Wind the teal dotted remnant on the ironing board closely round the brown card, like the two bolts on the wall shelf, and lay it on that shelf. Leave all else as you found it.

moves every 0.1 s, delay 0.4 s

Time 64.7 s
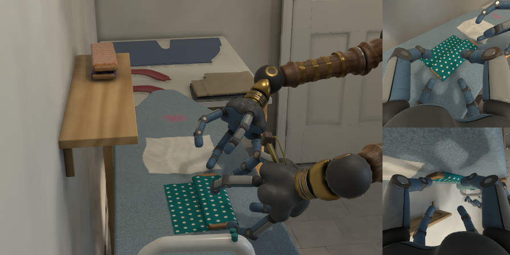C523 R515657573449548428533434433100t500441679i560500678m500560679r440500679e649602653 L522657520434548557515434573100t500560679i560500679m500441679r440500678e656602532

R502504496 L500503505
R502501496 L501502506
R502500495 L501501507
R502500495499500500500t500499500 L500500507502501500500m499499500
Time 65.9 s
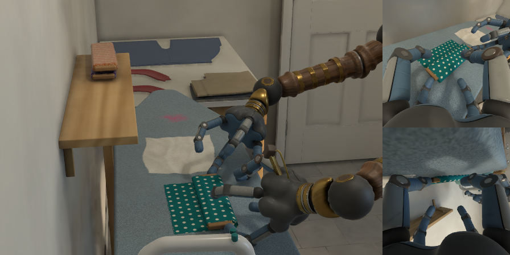C523 R515658572450534420530420447102t500439679i560500678m500560679r440500679e646602654 L521658520432534565517421559100t500560679i560500679m504440679r440500678e649602533

R494490499498502481500 L493490501507498482500m494505499
R495491498499504481500 L494491502506496482500m495506499
R496492498499505482500t500504500 L494492502505495482500m496507499
R495493498500505482500t500505500 L494494502505495482500m496508499
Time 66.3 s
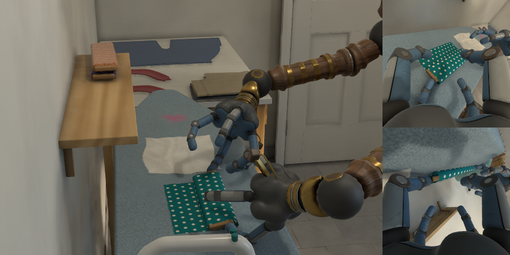C523 R512655572458541419508413452102t500438679i560500678m500560679r440500679e640602655 L518655519440541569496413549105t500560679i560500679m499436679r440500678e640601533

R496495497500505482500 L494494501505494483500m496509499e478495504
R496496497501505482500 L494495502504495482500m497510499
R496497497502505482500t500504500 L494497504502496482500m497510500
R496498496503504482500 L494498503501496482500m496511500
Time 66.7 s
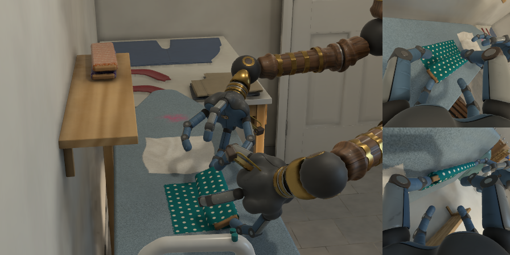C523 R509652573465552422480415451101t500439679i560500678m500560679r440500679e633602656 L516652518448552567469415542105t500560679i560500679m499436679r440500678e634599534

R497499495504503481500 L494498504500496481500
R496500495505503481500 L494499504500497481500m494510499
R496501496505503482500e461489503 L494501504500497481500
R496502496505503482500 L494502504500497481500
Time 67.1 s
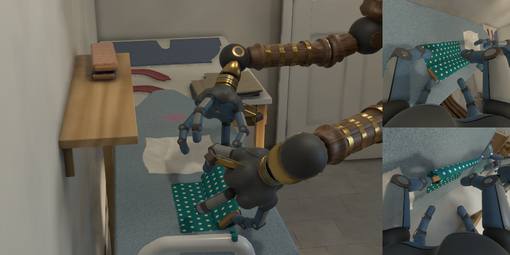C523 R507652573475564427455426450100t500440679i560500678m500560679r440500679e624600656 L514652517459564565445426538102t500560679i560500679m501438679r440500678e625597535

R495503496505502482500t500504499 L493502504499498481500m492509499
R495503495505502482500 L493503504499498481500m491509499
R495505495505502482500 L492505504499497481500
R494506495505502482500 L492506503499497481500
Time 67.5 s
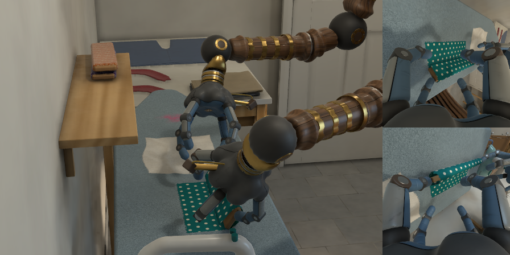C523 R505653572491575435435446446100t500440679i560500678m500560679r440500679e608596657 L512653517476575562425446537100t500560679i560500679m502440679r440500678e613592535

R493506495506502482500 L491506503499498481500m490509498
R493506495506502483500 L491506503498499483500
R495507496503501490500 L494507503499499489500m489508498
R497507497 L497507503
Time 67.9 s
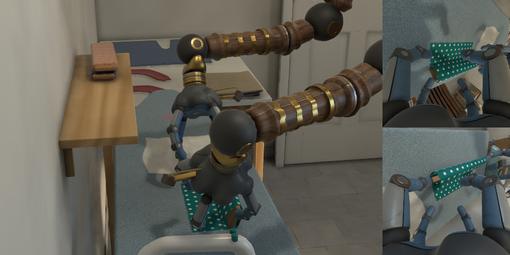C523 R502656572512580442423470444100t500440679i560500678m500560679r440500679e590588655 L509656517498580560412470536100t500560679i560500679m502440679r440500678e598583532

R497504500 L497503501500498500500m490507499
R496499502t500505500 L496500499499498502500
R498497503500500507500 L498498497498500508500m494505500
R502494503501498514500 L503494498496503513500m496503500
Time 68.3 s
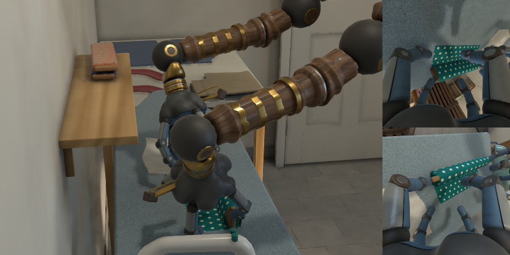C523 R499659571525581447420487442101t500440679i560500678m500560679r440500679e577579650 L506659517512580558408487537099t500560679i560500679m499442678r440500678e587575526

R514492503502497515500t500501500 L514492503495503514500m497500500
R525490501501497513500t500498500 L524490507495503513500m505496501
R526491498501496513500t500496500 L525491510495504512500m508494501
R517492491502495515500 L515493513495504513500
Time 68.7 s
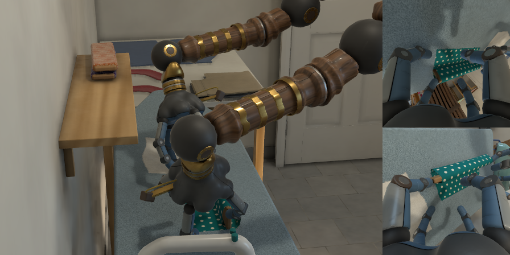C523 R498659572518584448423479440096t500444679i560500678m500560679r440500679e580582652 L504659515505583555411479540094t500560679i560500679m492447678r440500678e590578528

R505494487502495516500 L503495514495505515500
R494496489502495516500 L492495509495505516500
R488497494502495516500 L486496503495505515500m501499500
R487497497501495516500 L486497501495505515500
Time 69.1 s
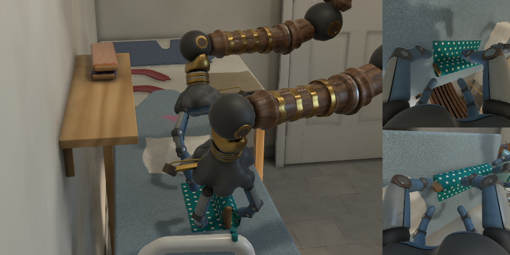C523 R506655572504587450431467436099t500442679i560500678m500560679r440500679e594590655 L512655518493587549418467546098t500560679i560500679m497443679r440500678e605588536

R491498500501495517500 L491499499495505516500
R498500508502495517500 L500500493494505516500
R504502511502496517500 L507501491494505516500
R507503506501496517500 L509502496494505516500
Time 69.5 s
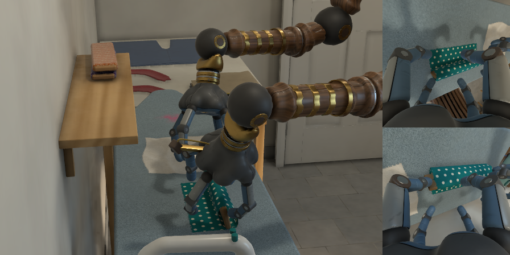C523 R501654567485587453448452429100t500440679i560500678m500560679r440500679e602594654 L506654521474587542433452557100t500560679i560500679m500441679r440500678e618595539

R507505501502495517500 L507504501494505516500
R506506499502495517500 L505506503494505516500
R506506500502496516500 L505507503495505516500
R507507500502496516500 L506506503495505516500
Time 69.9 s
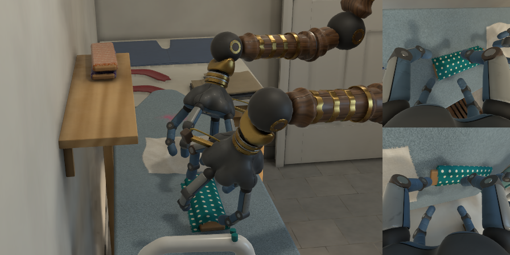C523 R500654570467582453467444424100t500440679i560500678m500560679r440500679e615598655 L507654518457582537450444566100t500560679i560500679m500441679r440500678e631599538

R506505500501496514500 L506505503495504514500
R504502500500498508500 L504502502
hold
hold
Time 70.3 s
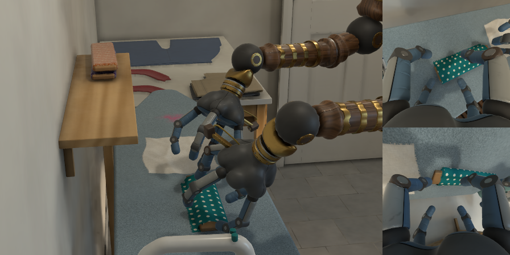C523 R502657569451573453488441420100t500440679i560500678m500560679r440500679e628601654 L508657519441573534470441575100t500560679i560500679m500441679r440500678e646602536

R500500501500500500500
hold
R501500501 L502500501
R498504500500499500500 L501504501500499501500
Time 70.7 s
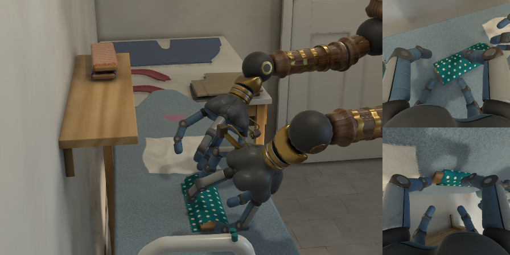C523 R503658569447570452494440420100t500440679i560500678m500560679r440500679e631602654 L509658519437570534475441577100t500560679i560500679m500441679r440500678e649602535

R496507499 L499507502499498501500
R498507498500499500500 L499508504
R501506496 L499506505
R502504496 L501503505
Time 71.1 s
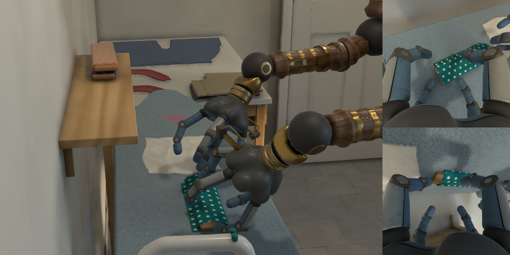C523 R502659569447570452494441420100t500440679i560500678m500560679r440500679e630601654 L509658519437570533475440576100t500560679i560500679m500441679r440500678e650602535

R503501495 L501500506
R503500493 L500500507
R502498494t500498501 L499498507
R501494497 L500493505
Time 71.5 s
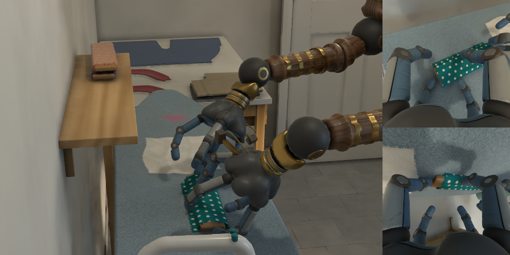C523 R501661568447570452495441419099t500442678i560500678m500560679r440500679e628601654 L508661521436570532474441576100t500560679i560500679m500441679r440500678e650602535

R502487498499500501500 L501486503501500501500m498501500
R503478499499500504500 L502478503500500503500m498503500
R503469500499500505500t500503500 L502468502500500506500
R503458500499500506500 L502458502500501507500m497505500
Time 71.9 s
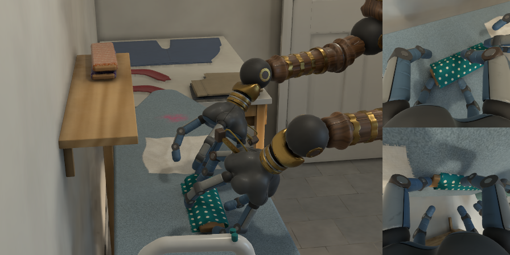C523 R502660566447570452495441419102t500438679i560500678m500560679r440500679e628601654 L508660523436570532474441577103t500560679i560500679m501438679r440500678e651602535

R500451500498500507500t500504499 L499452502500501507500
R496449500498500506500t500504499 L495449502500500506500m497506499
R494449500499500504500t500505499 L493449502500500504500m498507499
R493448499499500504500 L492449502500501504500m498508499
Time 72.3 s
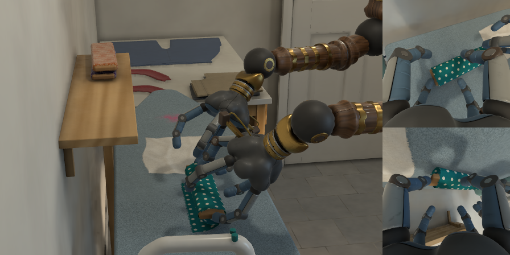C523 R502647565443566452499441420103t500438680i560500678m500560679r440500679e632602653 L508647523432566532478440577104t500560679i560500679m501437679r440500678e656602534

R493448499498500504500t500505499 L492448502500501504500m498508499
R494447499498500504500 L492448502500501504500
R495447499499500504500t500505499 L493448502500500504500m498508499
R494447499499500504500t500505499 L493448503500500504500
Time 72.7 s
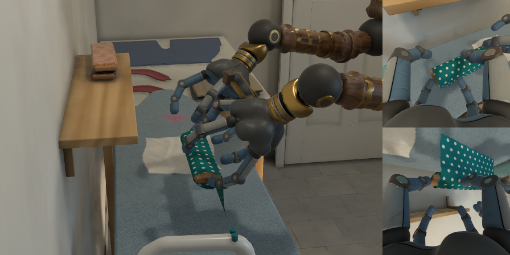C523 R500625566438562451503440420102t500438679i560500678m500560679r440500679e631601653 L505625523427561531482440578103t500560679i560500679m500437679r440500678e654602534

R492448499498500504500t500505499e473495504 L491448503500501504500m497508499
R488449498498500504500t500506499e467493505 L486449501500501504500m497509499
R482454497499500504500 L480454500501501504500
R474462495499500503500 L472463500501501503500e455489510
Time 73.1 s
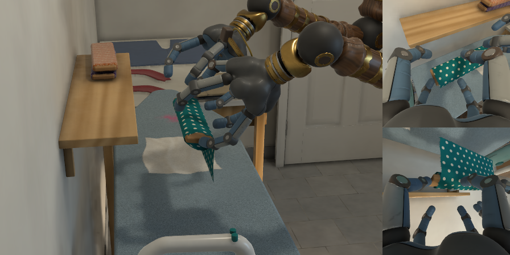C523 R496603566434558451506440420101t500439679i560500678m500560679r440500679e623600654 L502603523424557530486440578102t500560679i560500679m500439679r440500678e646602536

R472471495 L470472499
R478480496498499501500 L476480500500500501500
R487488497 L485487501
R497493498t500506500 L495493502501500501500
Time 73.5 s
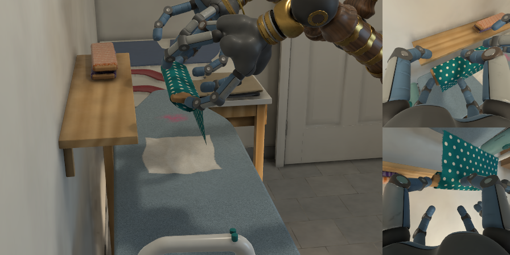C523 R487584565431554452509440421100t500440679i560500678m500560679r440500679e608596655 L493584522421553531490439579101t500560679i560500679m500440679r440500678e630599539

R502496498499500501500
hold
Lm496509498
Rt500506499
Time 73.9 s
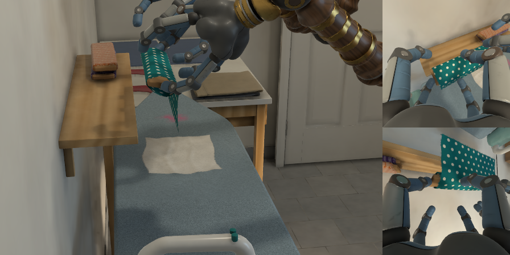C523 R480578564431553451510439421101t500440679i560500678m500560679r440500679e599593656 L485578521421553531490439579101t500560679i560500679m501440679r440500678e621595541

hold
hold
hold
hold
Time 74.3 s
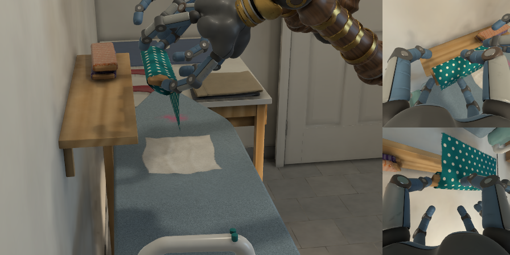C523 R480578564430553451510439421100t500440679i560500678m500560679r440500679e599593656 L486578521421553530490439579100t500560679i560500679m501440679r440500678e621595541

Lm496508499
hold
Rt500506498 Lm495508499
hold
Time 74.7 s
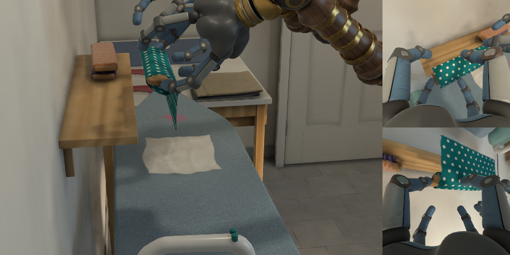C523 R480578564430553451510439421100t500440679i560500678m500560679r440500679e599593656 L486578521421553530490439579100t500560679i560500679m500440678r440500678e621595541

hold
Rt500506499 Lm496509499
hold
R500497498 L498498503501501501500
